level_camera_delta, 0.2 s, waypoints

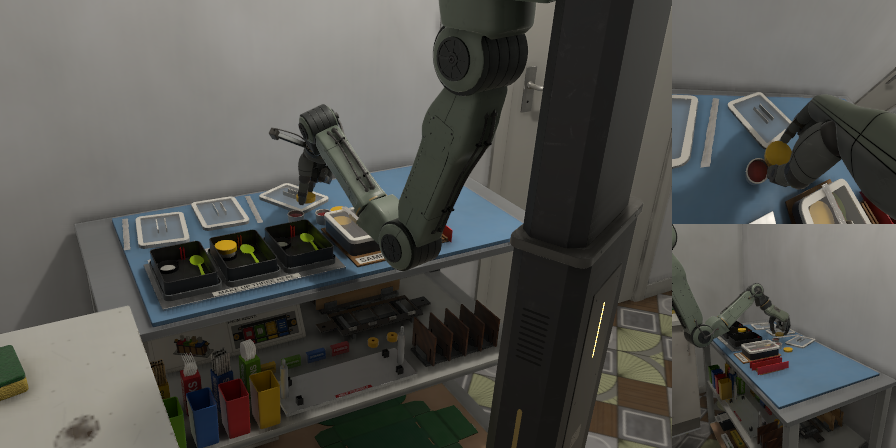R -68 691 1556, -20 98 5, 26 1 97, 29, tips 20 21 149, 20 83 150, 8 54 78, -13 51 69. Base. Camera 1599, 0 45 89, 100 -1 0

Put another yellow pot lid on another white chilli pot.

R491508493500500500485t500507499i500495499m500500500r500500500
